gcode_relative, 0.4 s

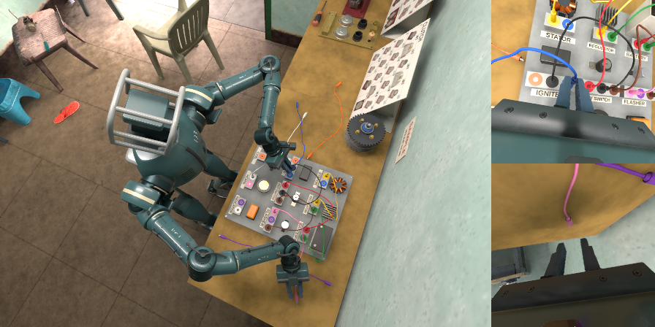R 655 -297 64, 41 -65 -64, 88 46 9, 27. L 466 144 92, 57 -13 -81, -9 -99 10, 10. Base. Camera 555 -267 1231, -22 30 -93, 91 39 -9

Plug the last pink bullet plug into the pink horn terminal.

T1 G91 G1 X4.1 Y-5.0 Z-23.8 A-6.1 B1.7 C4.2 S27.5
T2 G91 G1 X0.3 Y0.7 Z-19.0 A4.6 B-3.1 C-4.8 S0.1
